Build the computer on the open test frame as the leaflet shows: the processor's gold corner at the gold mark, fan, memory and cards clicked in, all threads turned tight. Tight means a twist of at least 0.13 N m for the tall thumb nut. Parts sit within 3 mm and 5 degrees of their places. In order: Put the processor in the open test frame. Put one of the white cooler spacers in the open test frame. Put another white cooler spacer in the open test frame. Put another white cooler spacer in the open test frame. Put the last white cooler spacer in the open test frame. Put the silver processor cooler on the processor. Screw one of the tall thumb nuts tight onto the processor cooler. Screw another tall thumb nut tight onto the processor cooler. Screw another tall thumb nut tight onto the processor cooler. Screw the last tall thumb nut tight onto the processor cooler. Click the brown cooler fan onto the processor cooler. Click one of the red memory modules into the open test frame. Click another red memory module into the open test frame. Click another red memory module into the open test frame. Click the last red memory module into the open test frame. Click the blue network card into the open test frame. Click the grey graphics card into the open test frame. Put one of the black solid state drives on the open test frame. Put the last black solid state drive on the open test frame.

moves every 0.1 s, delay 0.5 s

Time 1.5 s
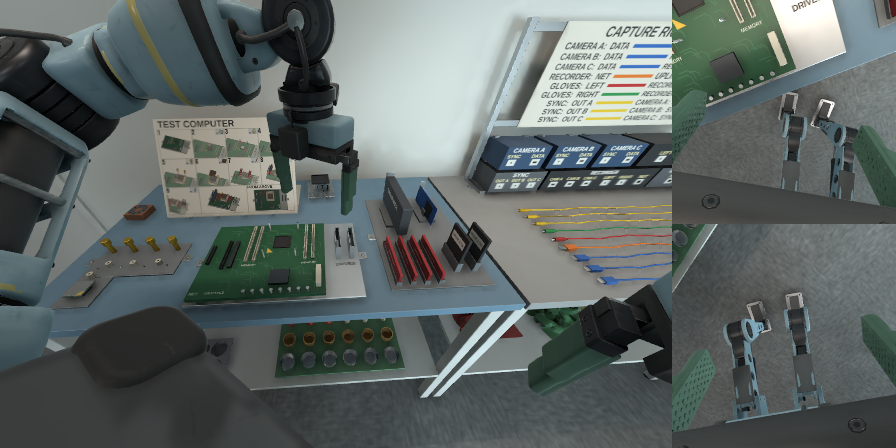C539 R548554260500600500585500447110e610514218 L485553332500600501586501448110e410514325 E532539

hold
R500497500e501506505 L500497500e502505503
R500491500e502514513 L500490500e505512508
R500483500e500514517 L500482500e507512510
R500476500501500500500e498509517 L500476500501500500500e509507509
R500473500e496502515 L500473499e510501506
R500474499e495496511 L500474500e509496504
R500477500e495493508 L500477500500500500500e506493502
R500478500e494492507 L500478500e505488500
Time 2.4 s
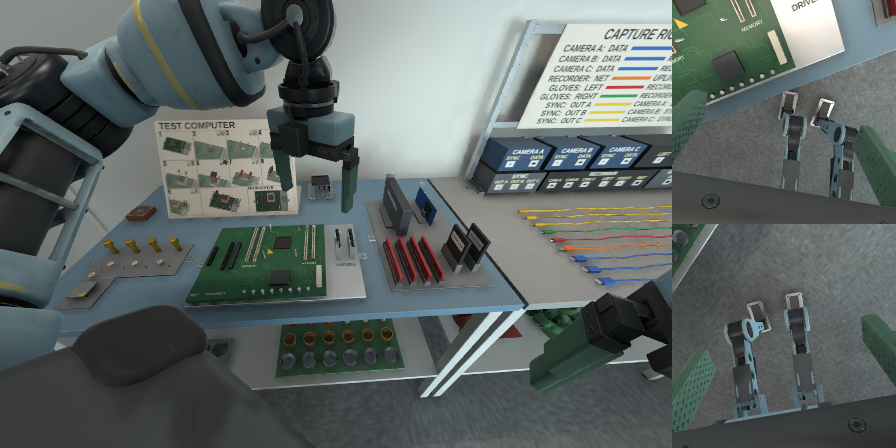C539 R548553260500600500585500447110e611519221 L486552332500600501586500448110e412519327 E532539

R500480500e495490504 L500480500e502485499
R500484500e496488500 L500484500e501485497
R500490500499500500500e498487496 L500491501499500500500e498485497
R500498501 L501499501
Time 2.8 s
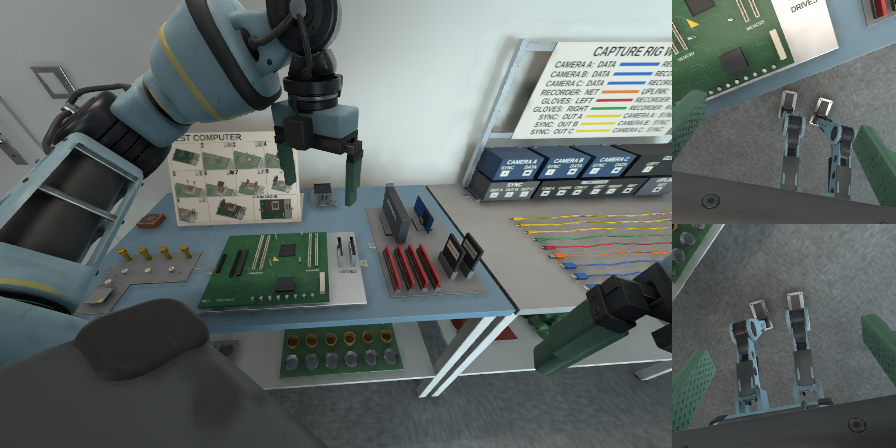C539 R550552263500600501585501447110e611530229 L487551335500600501586501449110e417529333 E532539

hold
hold
hold
hold
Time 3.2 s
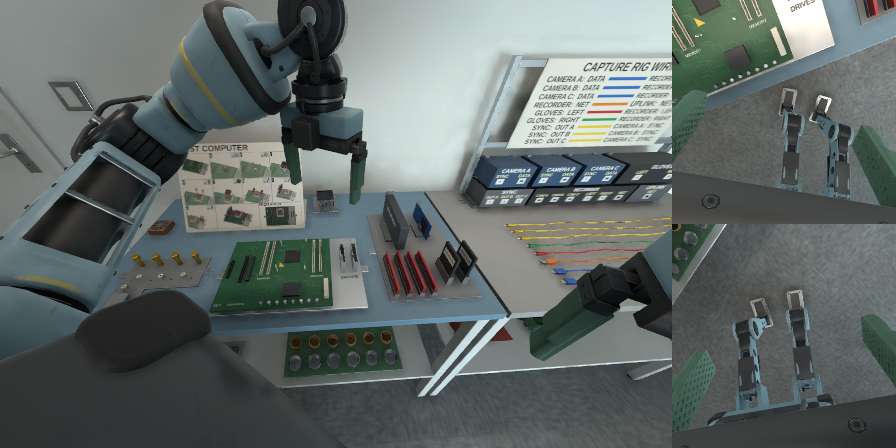C539 R552554266500600501585501447110e611536234 L489553338500600501586501448110e421534336 E532539

B501500502
R500500500 B505502509
B511506521
B518511535
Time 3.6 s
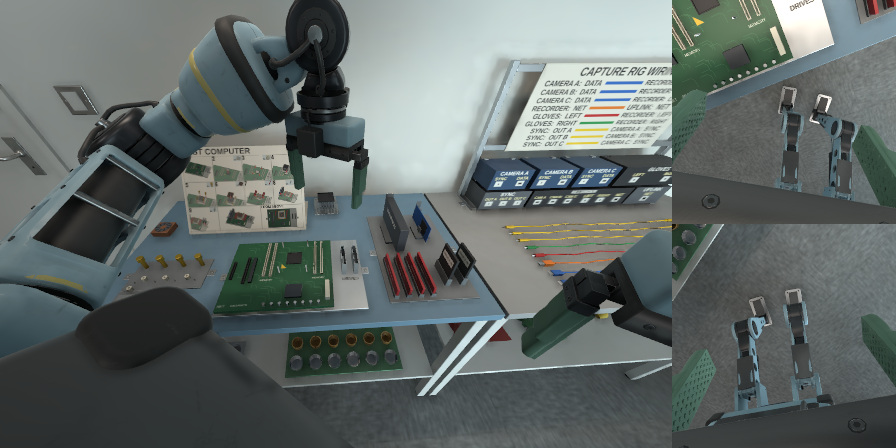C539 R552556267500600500585500447110e612537234 L490555339500600500586500448110e421534336 E532539

B525514547
B531517557
B535520566
L500500501 B537522572
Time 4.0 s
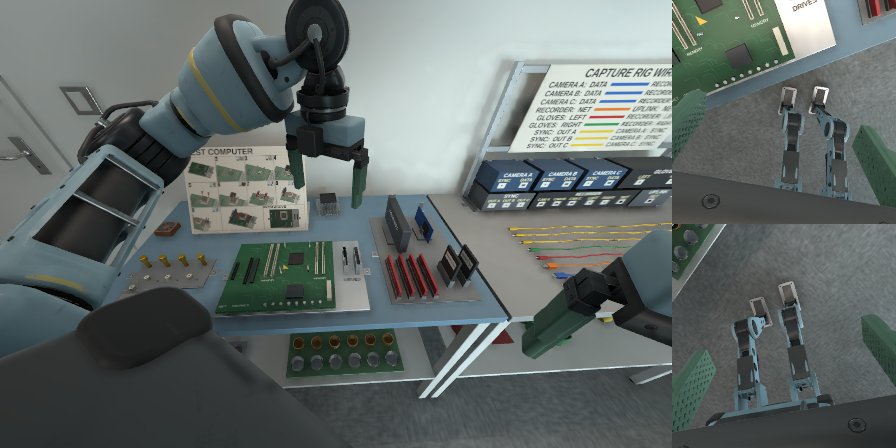C539 R552556267500600501585501447110e612537233 L490555339500600501586500448110e422534336 E532539

B539523575
B539524575
B538523573
B536521569
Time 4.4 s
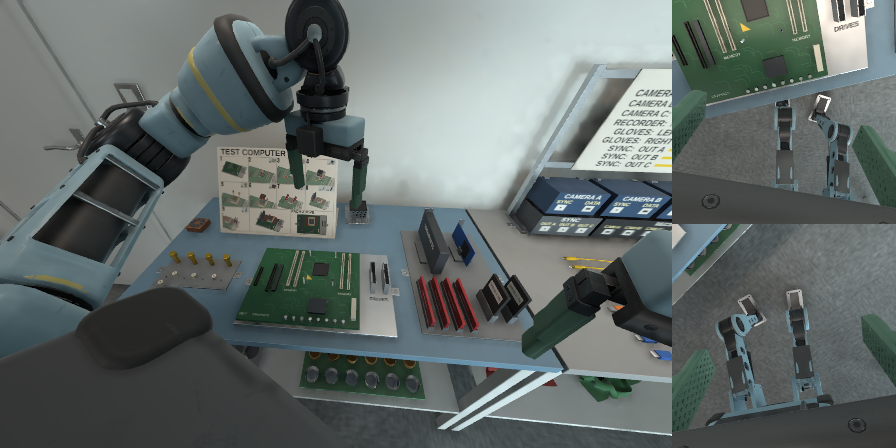C539 R552556267500600500585500447110e612537234 L490555339500600501586500448110e421534336 E532539

B532519563
B527516554
B522513543
B516509530
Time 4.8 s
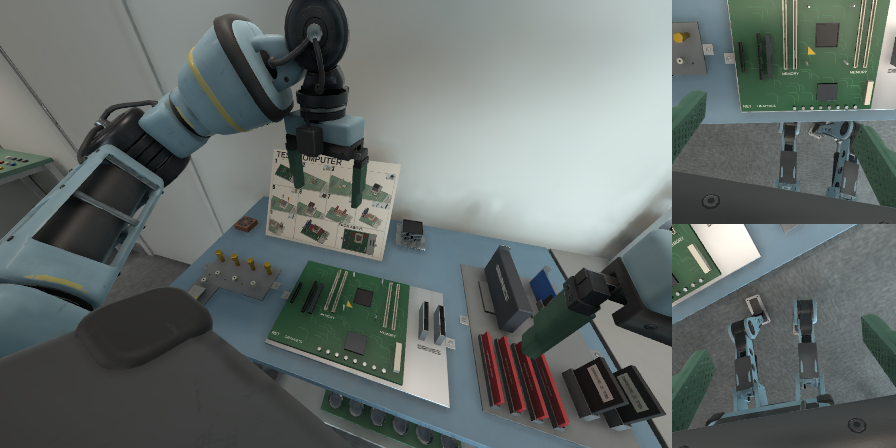C539 R552556267500600500585500447110e612536228 L490555339500600501586500448110e424534335 E532539

B509505516
hold
hold
hold
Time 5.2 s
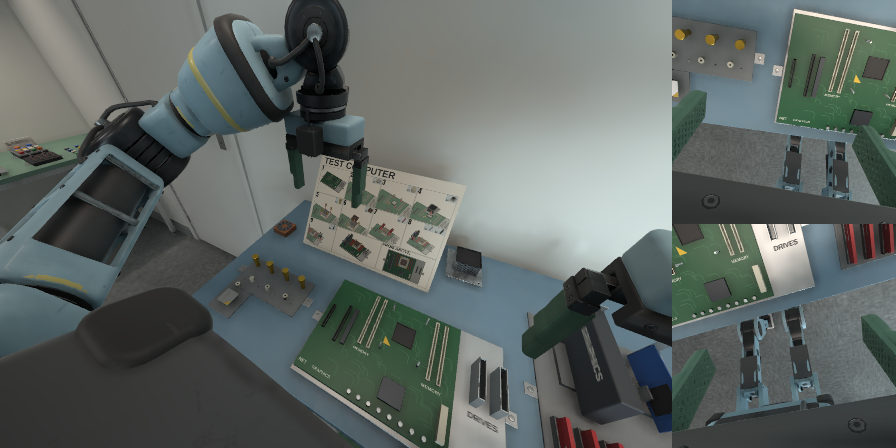C539 R552556267500600500585500447110e612536230 L490555339500600500586500448110e423534335 E532539

hold
hold
hold
hold
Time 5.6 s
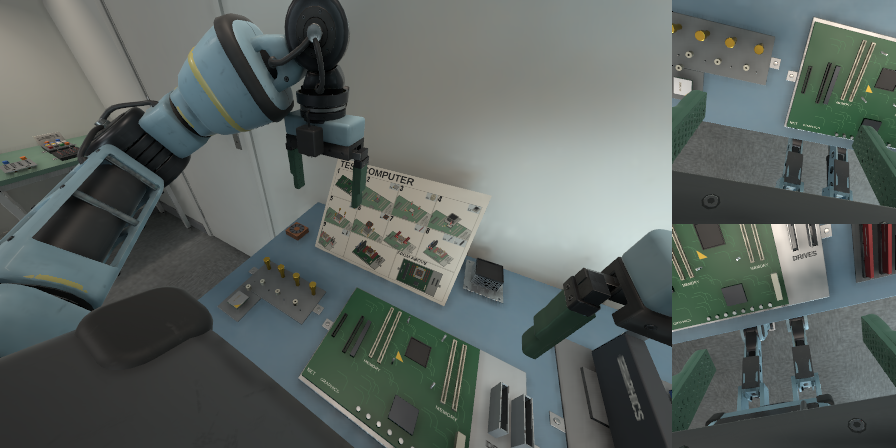C539 R552556267500600500585500447110e612536234 L490555339500600500586500448110e421534335 E532539

hold
E493502
E470510
E439521
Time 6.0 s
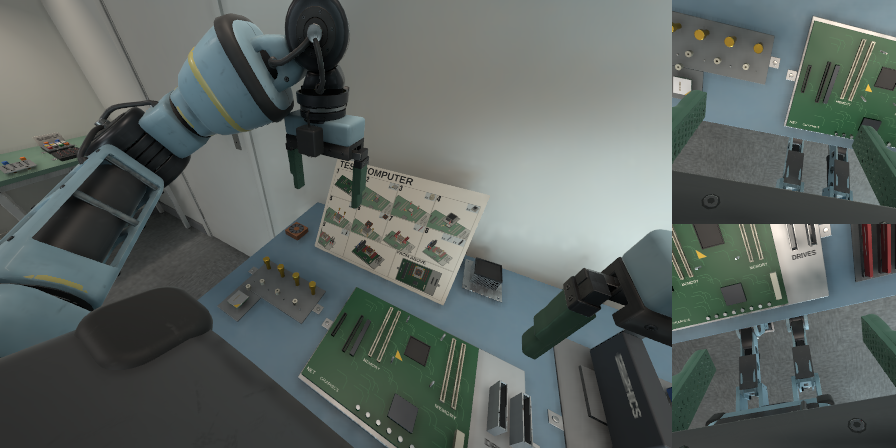C539 R552556267500600500585500447110e612536234 L490555339500600500586500448110e421534335 E532539

E410531
E397535
E405532
E433523
hold
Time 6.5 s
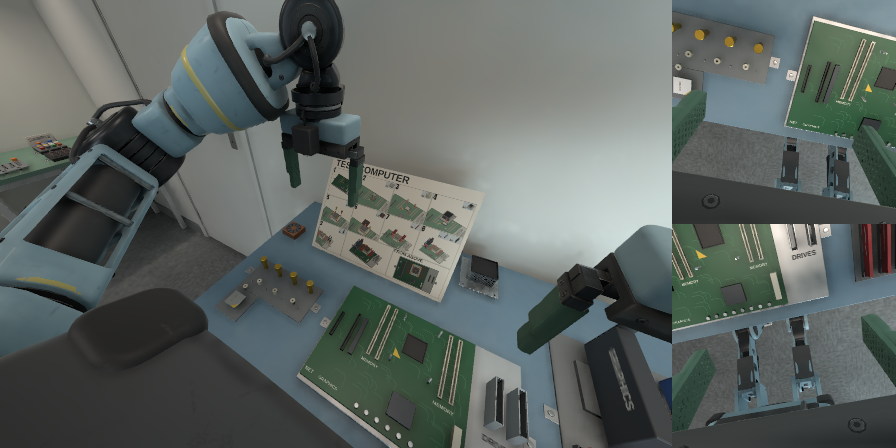C540 R551556269500600500586500450110e612536238 L486555339500600501587500451110e417533333 E530540

hold
hold
hold
hold
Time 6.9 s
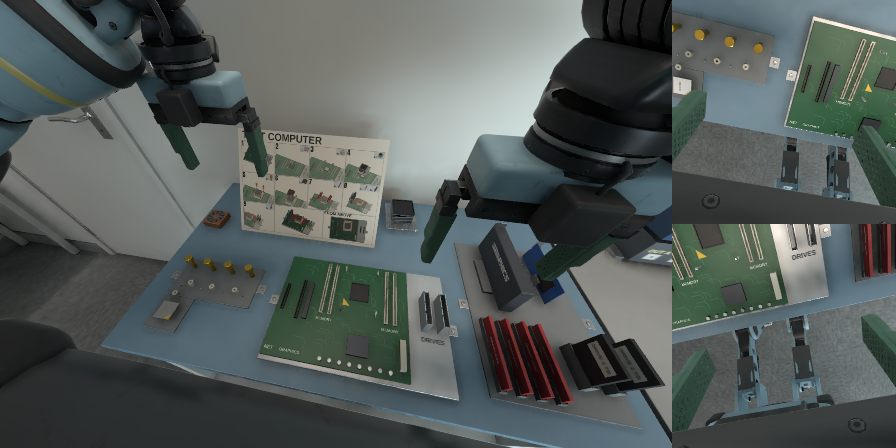C548 R532554289500600500599500487110e600534284 L445552329500600500599500489110e384531297 E507548

hold
L495507496500495500460e493498493
L489515493500490500460e485496485
L484521489500486500460e478496478
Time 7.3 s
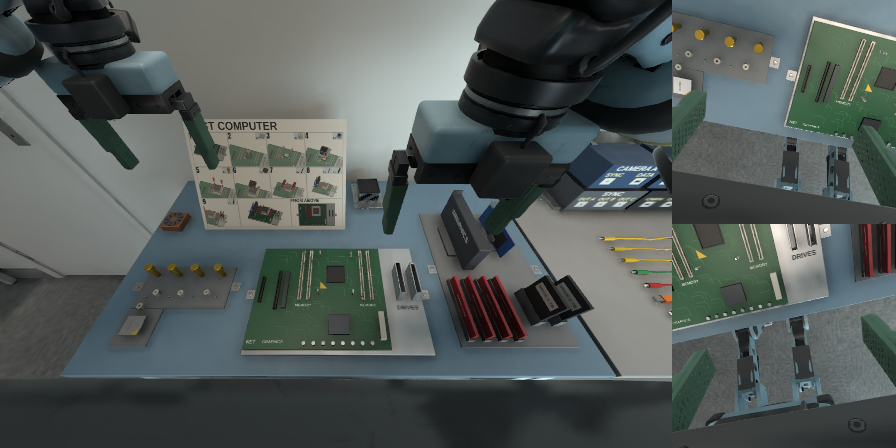C550 R525553294500600500600500499110e593533297 L434552322500600500600500501110e377530283 E500550

L481525487500483500460e477499476
L480526486500481500471e477501474
L479527486500481499500e479506475
L479527486500481499500e481511476
L480528486500481500500e483512477
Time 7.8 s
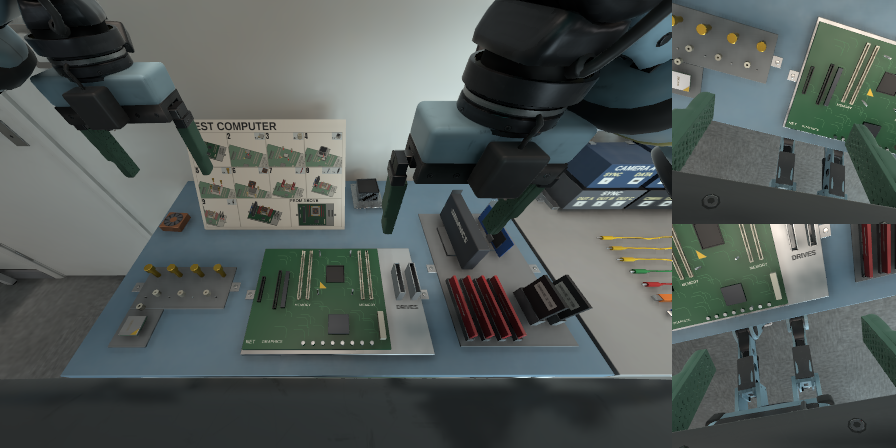C550 R525553294500600500600500499110e593533297 L431555321499600500600500509092e373530280 E500550

L480527486500481500500
L480526487500481500500
L479527487499481500500
L479527486499482500500
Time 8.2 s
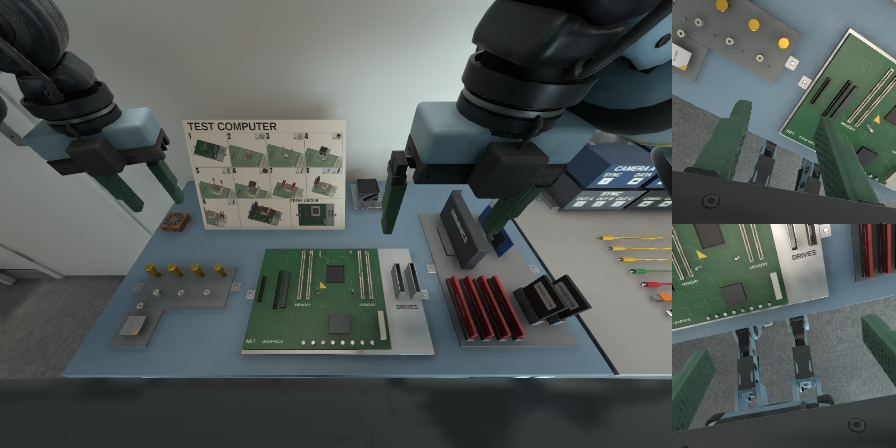C550 R525553294500600500600500499110e593533297 L424565316499600501595500532048e364531269 E500550

L480528486500482500500
L480527486500481500500
L480527486500481500500
L480527486500482500500
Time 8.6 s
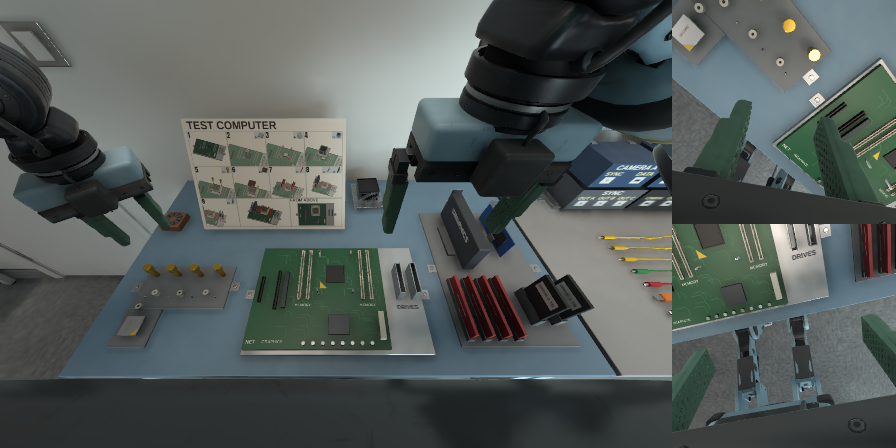C550 R525552294500600500600500499110e593533297 L414577308500600501580500560048e357535258 E500550

L479527487500482500500
L479527487500481500500
L480527486500481500500
L480527486500481500500
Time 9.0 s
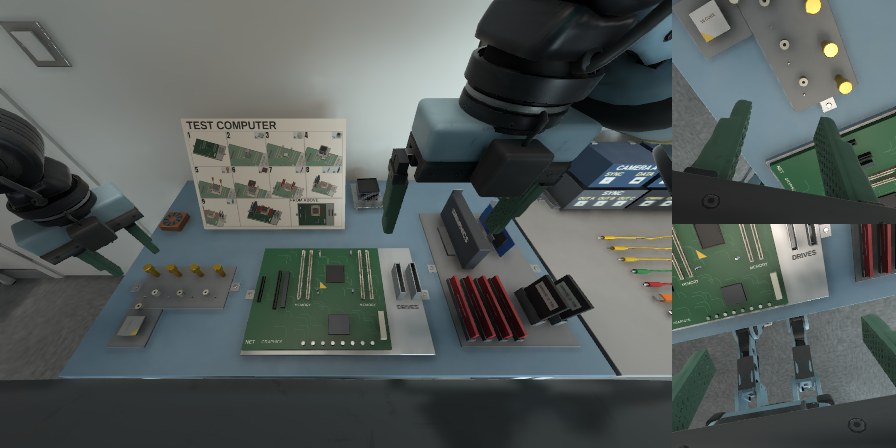C550 R525552294500600500600500499110e593533297 L406588303500600500563500578048e352541247 E500550

L480527487500481500500
L481526488500482500500
L485521489500486500500
L489514492500490500500
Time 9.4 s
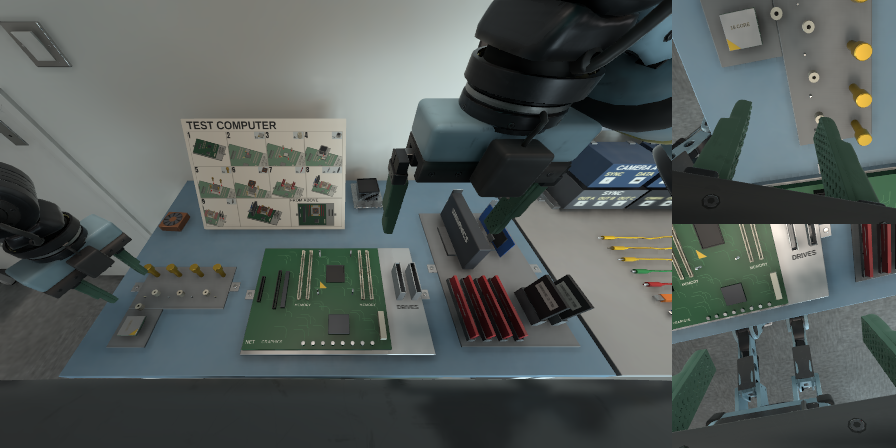C550 R525552294500600500600500499110e593533297 L396601296500600500536500593048e349544235 E500550

L494507496500495500500
hold
hold
hold
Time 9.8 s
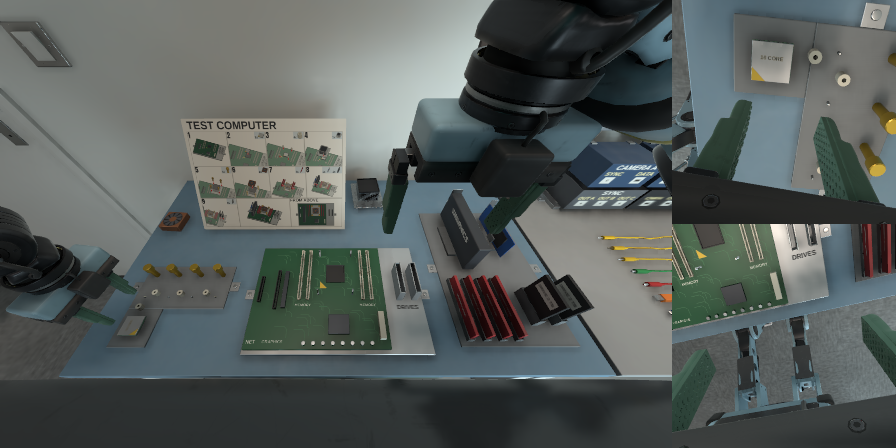C550 R525552294500600500600500499110e593533297 L388613290500600500508500600048e348545225 E500550

L500508500
L499517499
L499524499500499499500
L499526499
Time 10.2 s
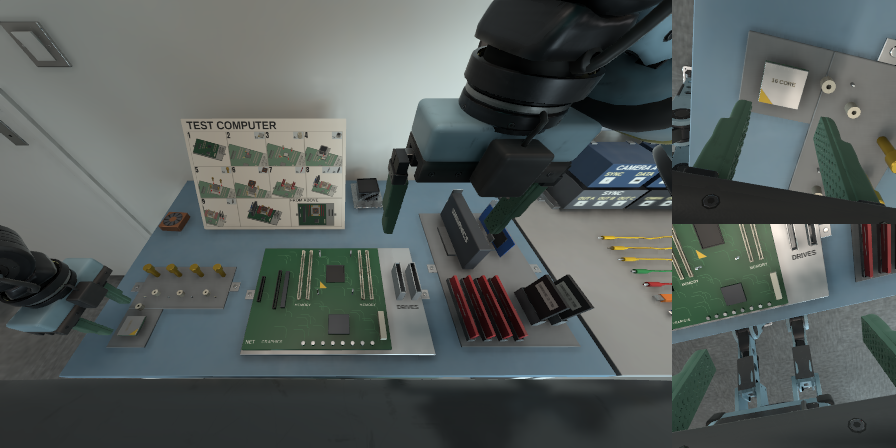C550 R525552294500600500600500499110e593533297 L385617288500600500499500600048e348545222 E500550

L500522499
L500515499
L500508500
hold
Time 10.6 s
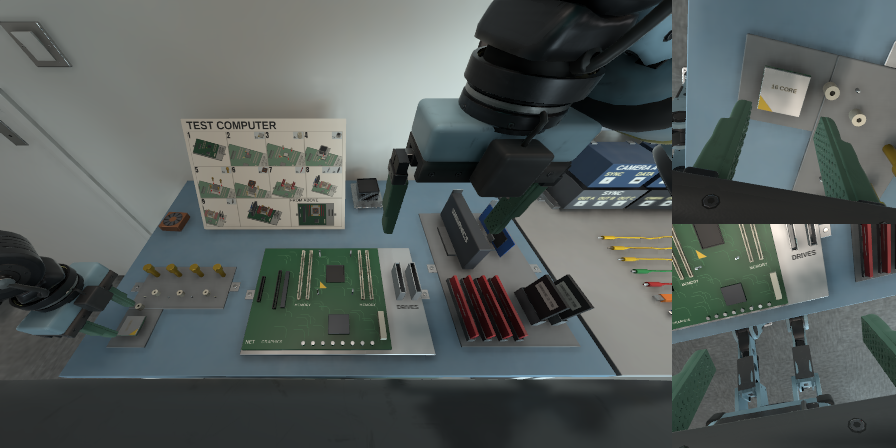C550 R525552294500600500600500499110e593533297 L385622288500600500499500600048e348545223 E500550

hold
hold
L500499500501500500460
L500500500501500500460
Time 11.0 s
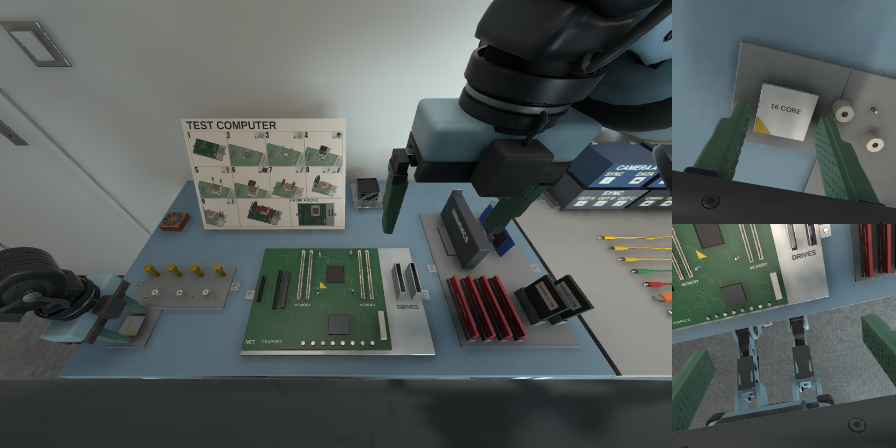C550 R525552294500600500600500499110e593533297 L384630287500600500499500600048e348546225 E500550

L500500500500500500460
L500500500499500500490
L500500500500500500490
L500500500500500500490
hold
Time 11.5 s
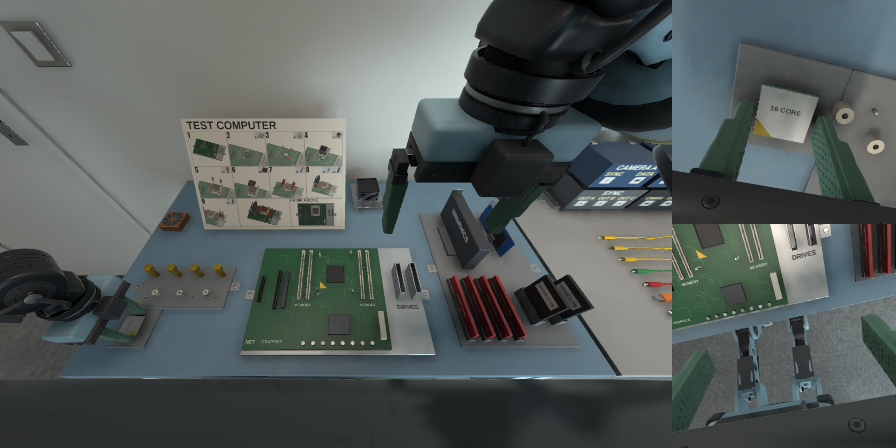C550 R525552294500600500600500499110e593533297 L384630287500600500499500600044e348546225 E500550

hold
hold
hold
L501491501500503500500
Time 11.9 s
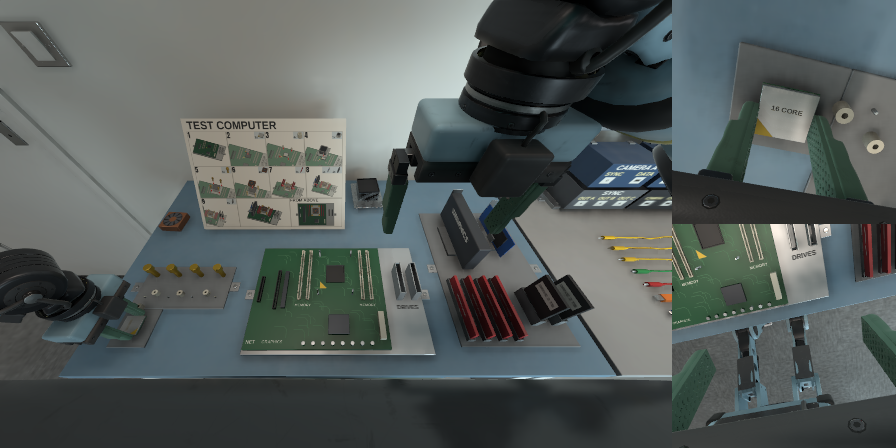C550 R525552294500600500600500499110e593533297 L384630287500600500499500600038e348546225 E500550

L504481501500507500500
L511476502500512500500
L521478504500516500500
L533483509500518501500
L543488512500518501500
L548493513500517500500e508502546
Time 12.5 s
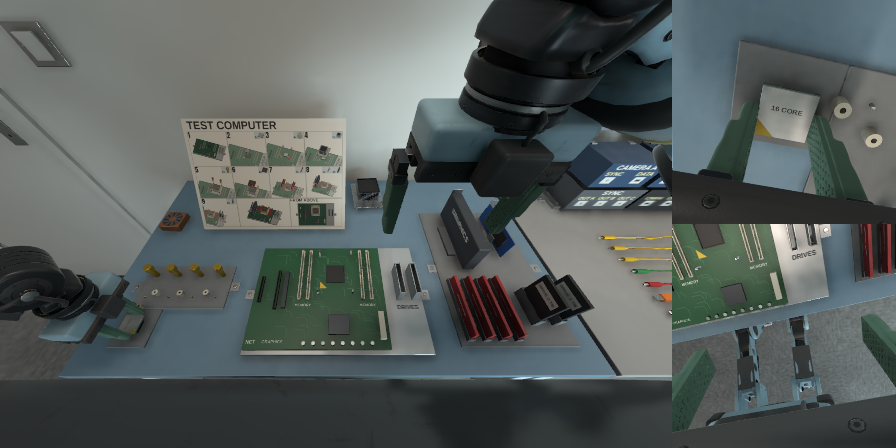C550 R525552294500600500600500499110e593533297 L385627287500600500502500600038e348546225 E500550

L550497513500517500500
L550498513500518500500
L550499512500518500500
L549499513500518499500
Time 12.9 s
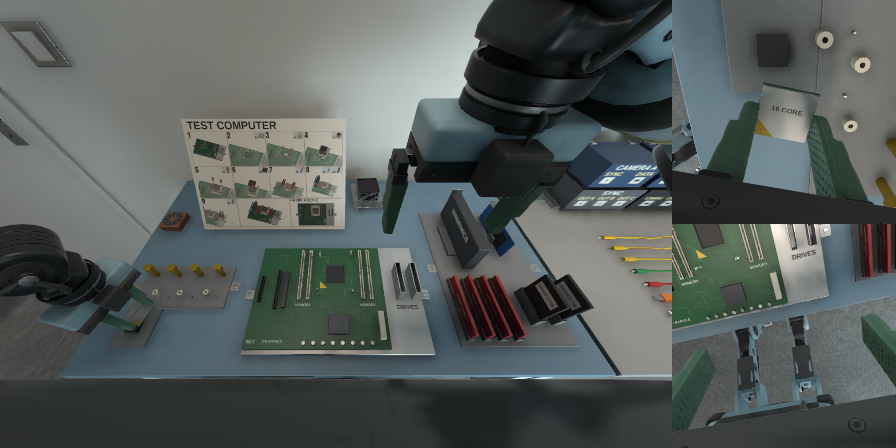C550 R525552294500600500600500499110e593533297 L396619290500600500525500597038e349546230 E500550

L549499513500518499500
L550498513500518500500e533501548
L550498513500518500500e537499546
L550498513500518500500e539501542
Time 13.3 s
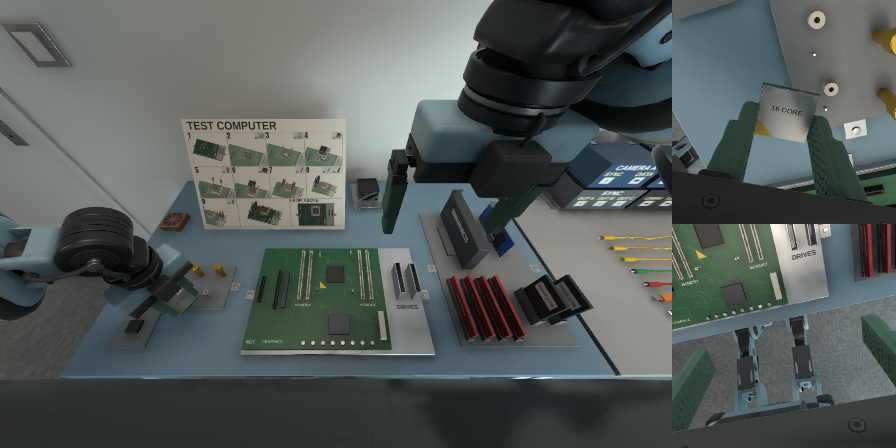C550 R525553294500600500600500499110e593533297 L417618296499600500550500587038e354548251 E500550

L550499513500518500500e541502538
L549498513500518499500e544501534
L549498513500518499500
L550499513500518500500
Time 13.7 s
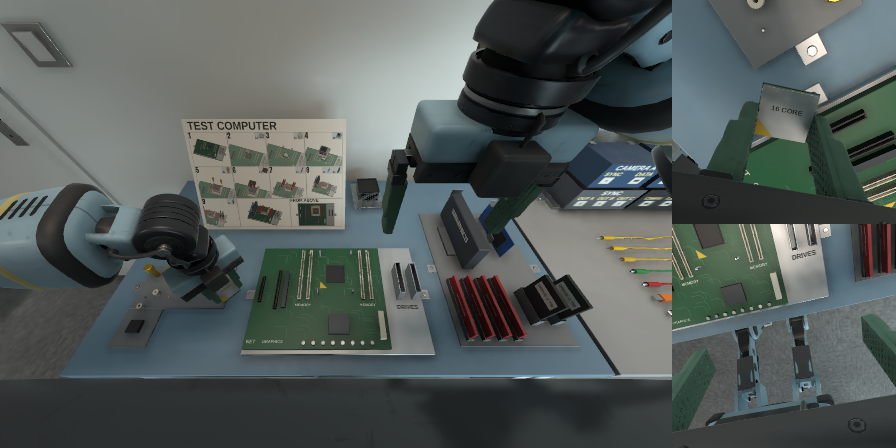C550 R525553294500600500600500499110e593533297 L436618301500600500569500573038e366550273 E500550

L550499513501517500500
L550500513501517499500
L549502512500517499500
L541508510500517500500
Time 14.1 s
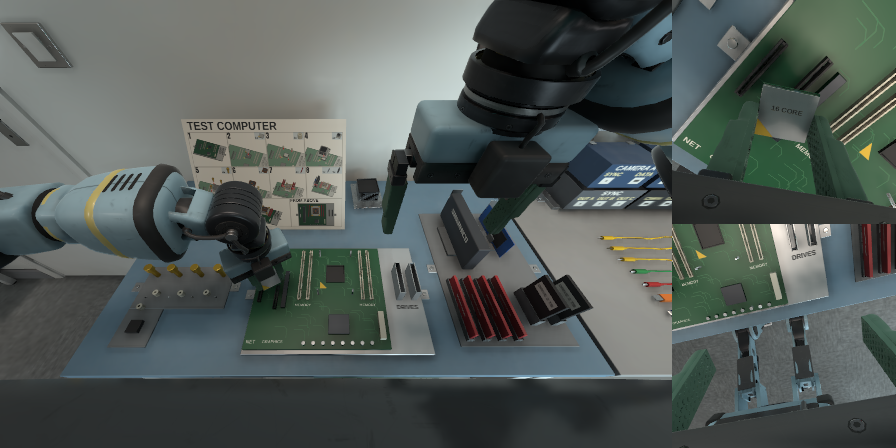C550 R525553294500600500600500499110e593533297 L460617308500600499588500548038e384550290 E500550

L530515508501517500500
L516519505501512499500
L506518502500507499500
L500510501
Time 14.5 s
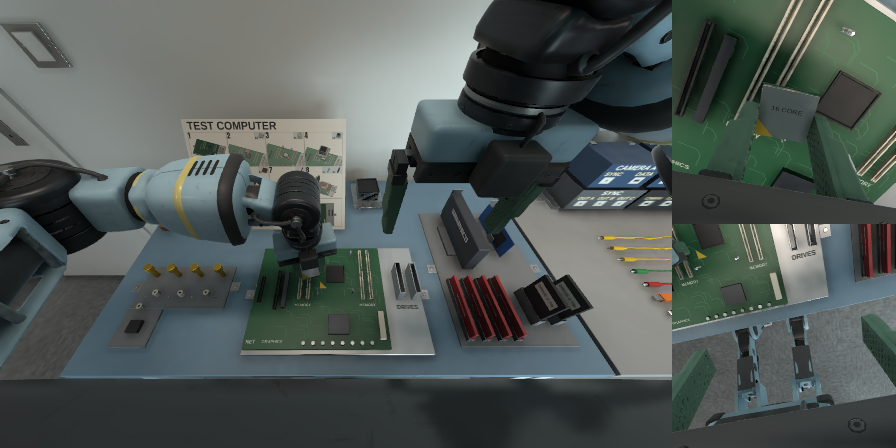C550 R525553294500600500600500499110e593533297 L482617314500600500597500524038e404551300 E500550

L499503500500501500500
hold
L500500500
hold
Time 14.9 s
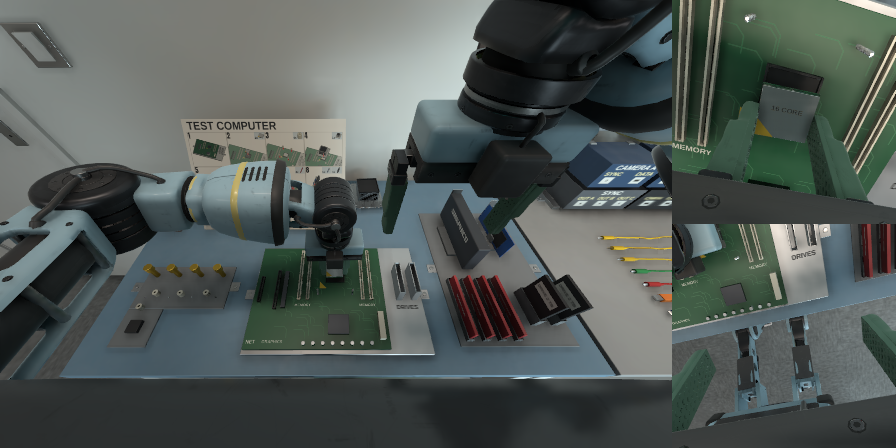C550 R525553294500600500600500499110e593533297 L493623317500600500600500503038e418555303 E500550

hold
L501503501
L501507502
L501508501
L500506501500501500500
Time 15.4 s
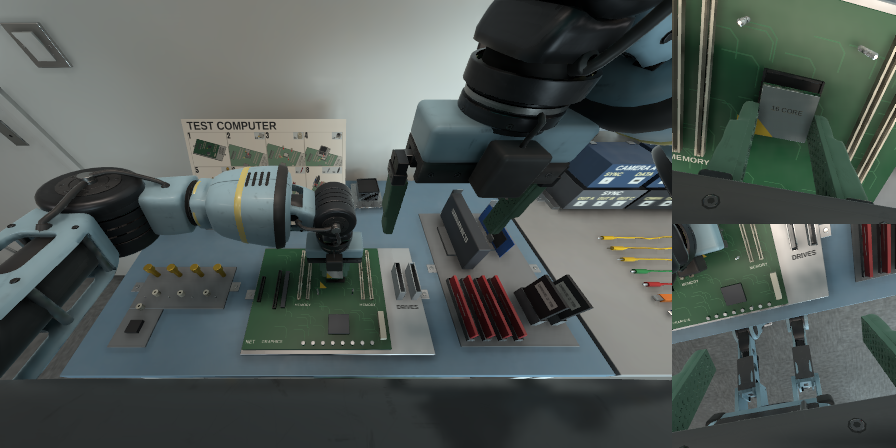C550 R525553294500600500600500499110e593533297 L493625317500600500600500501038e419556303 E500550

L500504501
L500504500
hold
hold
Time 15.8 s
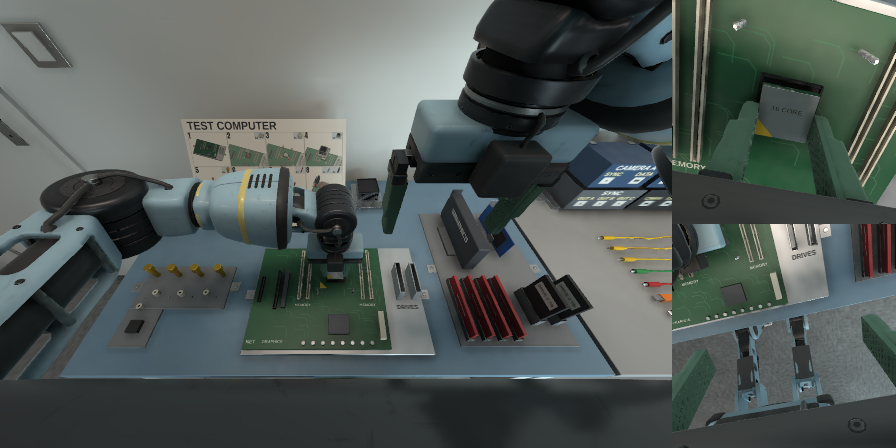C550 R525553294500600500600500499110e593533297 L493627317500600500600500501038e419557303 E500550

hold
L500501500500500500510
L500501500500500500509
hold
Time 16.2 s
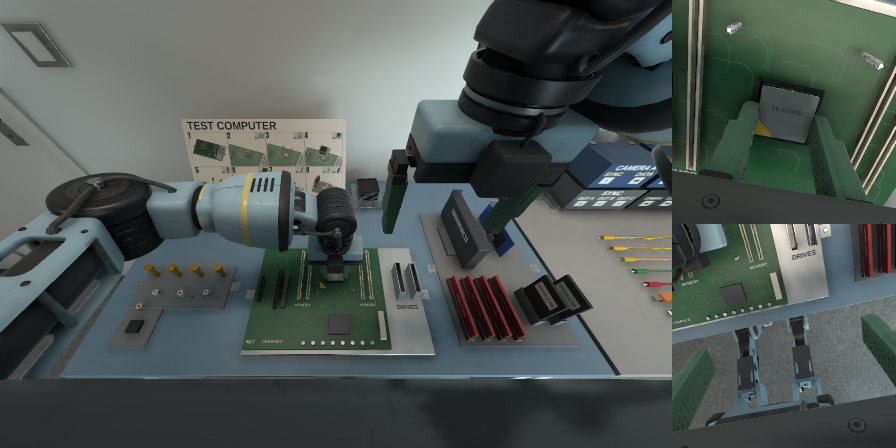C550 R525553294500600500600500499110e593533297 L493629317500600500600500500038e420558303 E500550

hold
L498493500
L495480499e493486501
L483474498e481481499
L464479495
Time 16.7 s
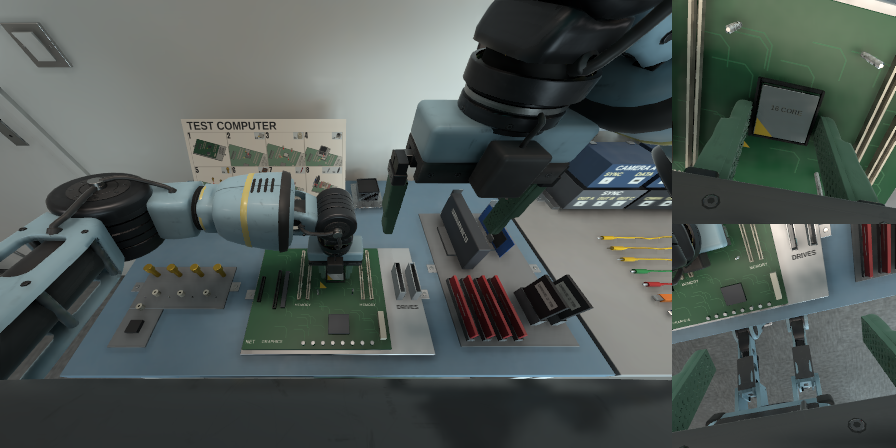C550 R525553294500600500600500499110e593533297 L493629317500600500600500500048e420558303 E500550

L451488493
L446496493
L446501493
L446504492500500500500
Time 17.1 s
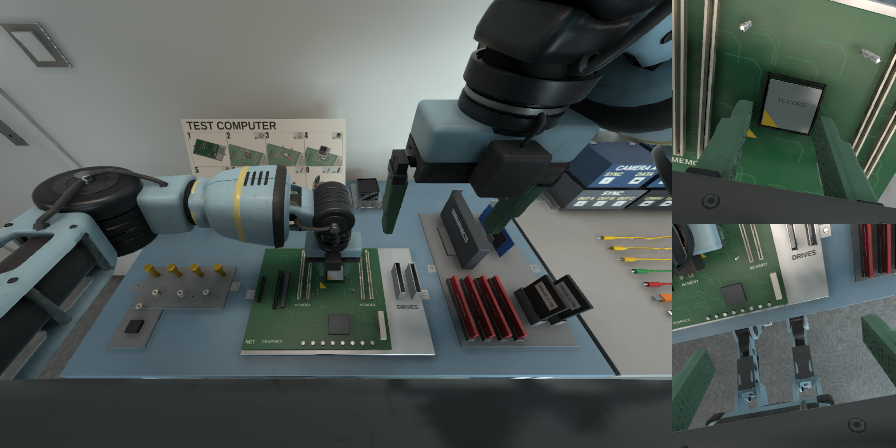C550 R525553294500600500600500499110e593533297 L492623317500600500600500500047e418556303 E500550

L446504492
L446504493e455495469
L446504493e458494466
L446504493e459496462
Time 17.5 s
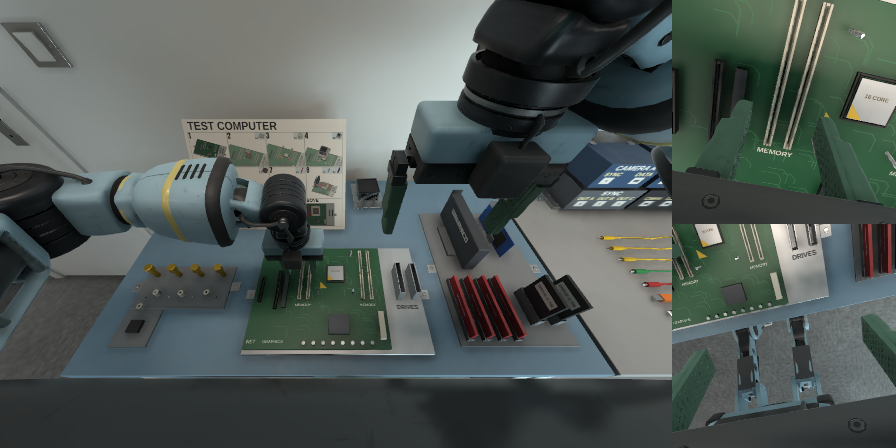C550 R525553294500600500600500499110e593533297 L471619314500600500600500501047e400551298 E500550

L446504492e463496460
L446504492500500500500
L453502494
L464503495
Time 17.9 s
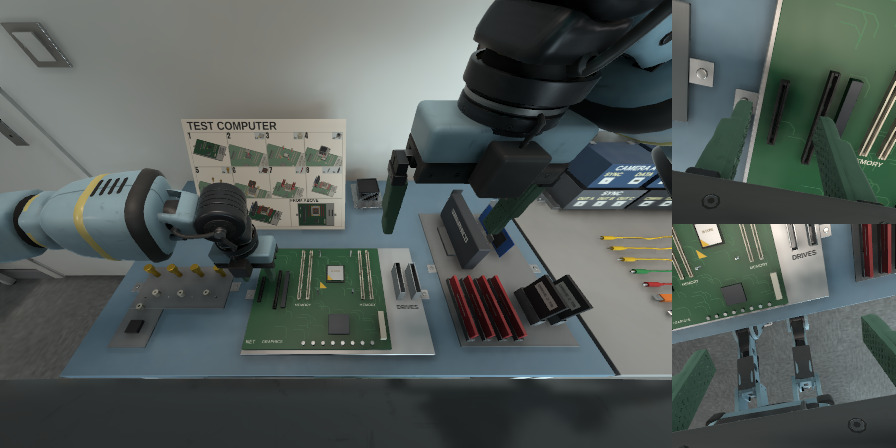C550 R525553294500600500600500499110e593533297 L447621311500600500600500501047e379550286 E500550

L478502497
L490501499
hold
hold
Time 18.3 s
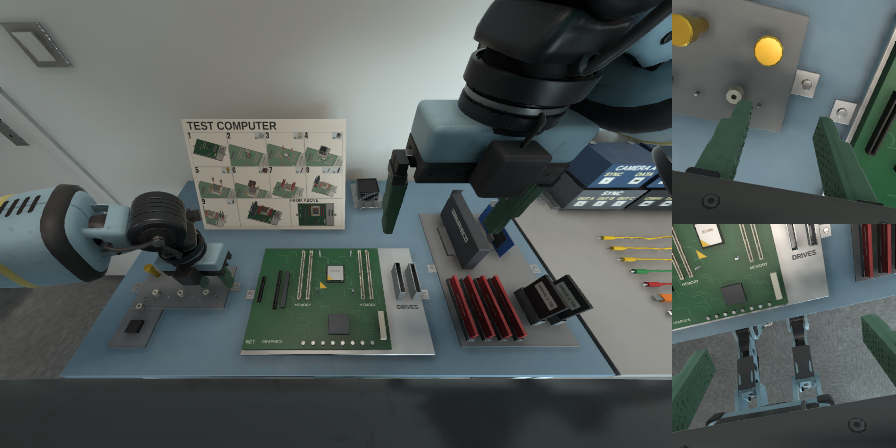C550 R525553294500600500600500499110e593533297 L424622307501600500600499500047e363549268 E500550

hold
L501509501500500500481
L501519501
L501521501
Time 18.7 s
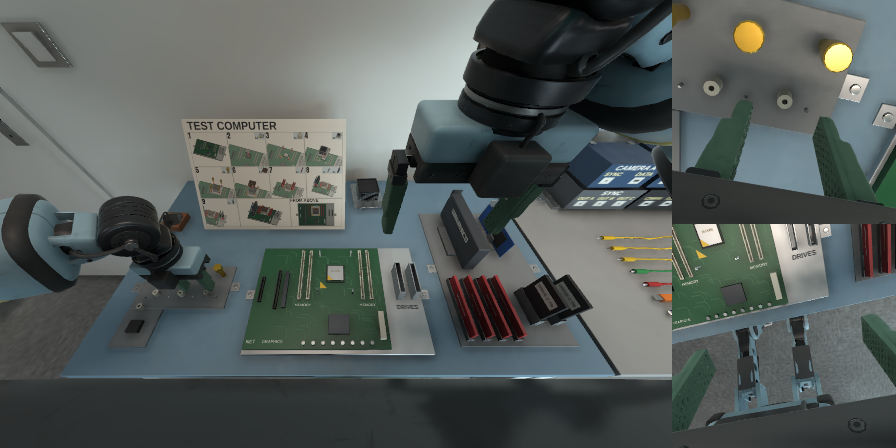C550 R525553294500600500600500499110e593533297 L416623306500600500600500500047e358549259 E500550

L500517501
L500510501
hold
hold
hold
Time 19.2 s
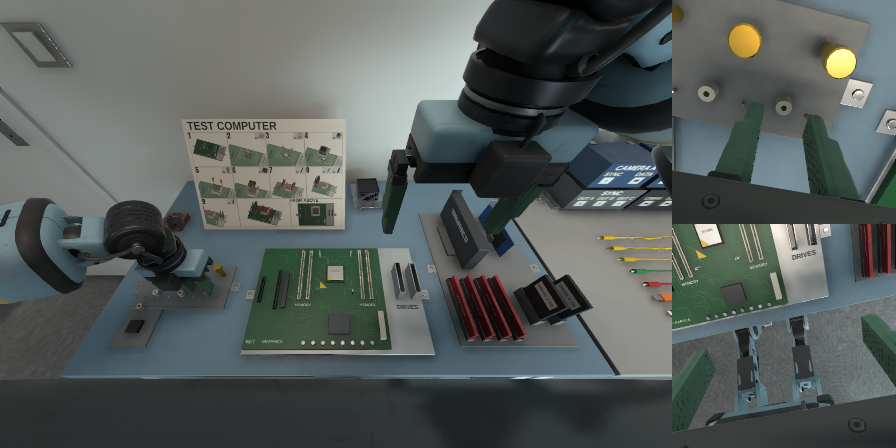C550 R525553294500600500600500499110e593533297 L416627306500600500600500500028e358550260 E500550

L500500500500500500472
hold
hold
hold
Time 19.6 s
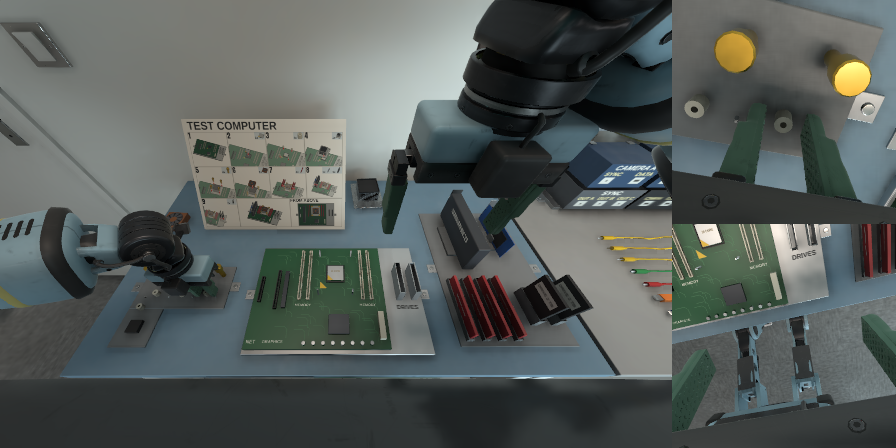C550 R525553294500600500600500499110e593533297 L416632306500600500600500500028e359552261 E500550

L500500500
hold
hold
hold
L501487500
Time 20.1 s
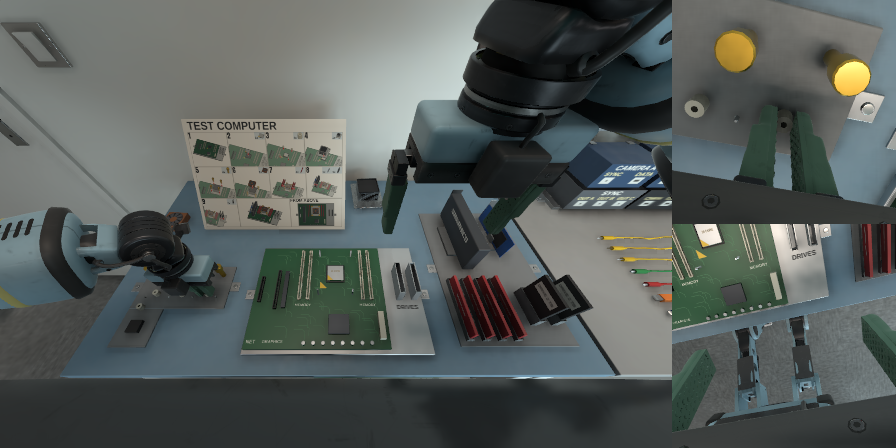C550 R525553294500600500600500499110e593533297 L416632306500600500600500500012e359552261 E500550

L504473501
L516465504e505487510
L530466508e514488524
L542473512e522490535
L548483513
L551490514
L552494515
